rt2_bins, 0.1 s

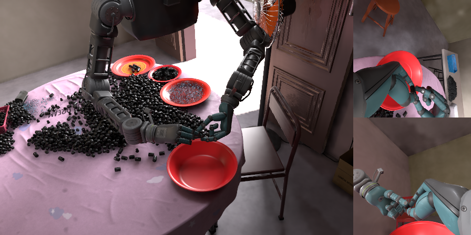R 545 -198 153, 38 81 -44, 76 -1 65, 0, tips 15 37 123, 16 57 124, 7 44 68, -10 42 60. L 548 -180 153, -19 -97 -17, -65 0 76, 8, tips 13 -30 123, 15 -62 125, 7 -45 63, -10 -43 56. Base. Camera 1154 -585 807, -70 36 -62, 52 85 -9

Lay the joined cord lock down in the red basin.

0 128 128 128 128 128 128 255 128 128 128 128 128 128 128 128 128 128 128 128 128 128 128 128 128 128 255 129 127 128 128 128 128 128 128 128 128 128 128 128 128 128
